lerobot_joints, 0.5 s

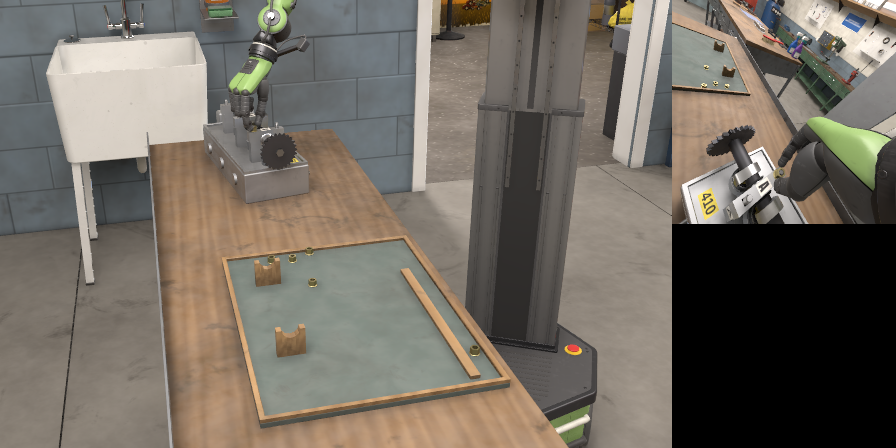R joints -57 99 88 -10 117, 395 -563 1019, 0 2 -100, 94 -35 -1, 7, tips 13 32 124, 19 62 125, 7 44 69, -11 42 62. Torso joints 900. Base. Camera 1933 97 1562, -86 -27 -43, -29 96 -1
{"j1.pos": -56.9, "j2.pos": 99.4, "j3.pos": 88.0, "j4.pos": -9.5, "j5.pos": 116.6, "grip.pos": 7, "thumb_x.pos": 12.5, "thumb_y.pos": 31.5, "thumb_z.pos": 124.1, "index_x.pos": 18.5, "index_y.pos": 62.4, "index_z.pos": 125.4, "middle_x.pos": 6.5, "middle_y.pos": 43.9, "middle_z.pos": 69.5, "ring_x.pos": -10.7, "ring_y.pos": 42.3, "ring_z.pos": 62.0, "t1.pos": 899.6, "forward.pos": 0.0, "left.pos": 0.0, "turn_left.pos": 0.0}

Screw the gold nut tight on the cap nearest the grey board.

{"j1.pos": -57.0, "j2.pos": 99.5, "j3.pos": 88.0, "j4.pos": -9.6, "j5.pos": 116.7, "grip.pos": 0, "thumb_x.pos": 11.1, "thumb_y.pos": 45.5, "thumb_z.pos": 123.2, "index_x.pos": 21.9, "index_y.pos": 48.9, "index_z.pos": 123.4, "middle_x.pos": 6.5, "middle_y.pos": 43.9, "middle_z.pos": 69.5, "ring_x.pos": -10.8, "ring_y.pos": 42.2, "ring_z.pos": 61.2, "t1.pos": 899.6, "forward.pos": 0.0, "left.pos": 0.0, "turn_left.pos": 0.0}
